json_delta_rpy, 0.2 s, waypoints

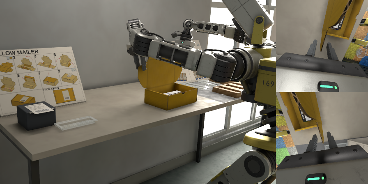R 562 -132 190, -1 26 -97, 100 5 0, 33. L 545 173 191, 1 -26 -96, -100 -6 0, 33. Base. Camera -599 1174 474, 73 -63 -26, -65 -76 4

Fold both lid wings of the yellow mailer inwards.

{"right": {"position": {"x": -0.3, "y": 0.1, "z": 0.3}, "rotation": {"roll": 0.0, "pitch": 0.0, "yaw": 0.5}, "grip": 0.00}, "left": {"position": {"x": -0.4, "y": 0.3, "z": 0.3}, "rotation": {"roll": 0.5, "pitch": -0.3, "yaw": 0.0}, "grip": 0.00}, "base": {"forward": -0.3, "left": 0.0, "turn_left": 0.0}}
